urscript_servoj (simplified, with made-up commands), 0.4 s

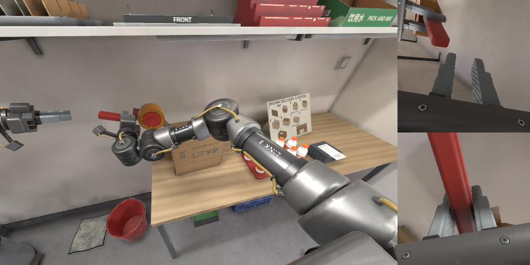R joints 92 -5 -111 83 14 -81 -151, 696 124 361, 99 13 6, 0 -37 93, 22. L joints 81 53 -56 73 -56 36 60, 679 304 408, 40 -87 -27, 91 42 0, 22. Torso joints 751. Base. Head -17 38. Camera 133 -23 660, 76 -23 -61, -29 -96 0
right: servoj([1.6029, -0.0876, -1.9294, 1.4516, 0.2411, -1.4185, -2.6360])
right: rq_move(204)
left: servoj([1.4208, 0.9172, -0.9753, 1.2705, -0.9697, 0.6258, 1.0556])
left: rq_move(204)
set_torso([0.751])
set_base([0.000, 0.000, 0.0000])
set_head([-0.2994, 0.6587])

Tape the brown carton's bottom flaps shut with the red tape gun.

right: servoj([1.6026, -0.0892, -1.9435, 1.4442, 0.2571, -1.4171, -2.6138])
right: rq_move(255)
left: servoj([1.4216, 0.9151, -0.9766, 1.2690, -0.9700, 0.6252, 1.0556])
set_base([0.000, 0.000, -0.0003])
